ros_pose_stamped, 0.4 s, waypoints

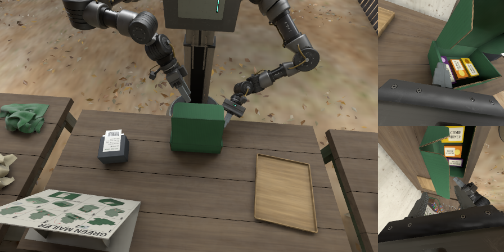R 553 -21 1098, 31 52 -79, -91 -9 -41, 64. L 544 160 889, 82 -40 -40, -36 -92 17, 0. Base. Camera 1075 27 1690, -54 -4 -84, -9 100 1
right_pose: {position: {x: 0.5532, y: -0.0212, z: 1.0978}, orientation: {x: -0.735, y: 0.596, z: 0.046, w: 0.319}}
right_gripper: {position: 0.0642}
left_pose: {position: {x: 0.5442, y: 0.1596, z: 0.8893}, orientation: {x: 0.830, y: -0.111, z: 0.519, w: 0.172}}
left_gripper: {position: 0.0000}
base: {forward: 0.0000, left: 0.0000, turn_left: 0.000}

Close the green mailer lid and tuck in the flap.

right_pose: {position: {x: 0.6050, y: -0.0211, z: 1.1000}, orientation: {x: -0.698, y: 0.669, z: 0.109, w: 0.230}}
left_pose: {position: {x: 0.5420, y: 0.1594, z: 0.8760}, orientation: {x: 0.840, y: -0.117, z: 0.504, w: 0.165}}
base: {forward: 0.0001, left: 0.0000, turn_left: 0.000}
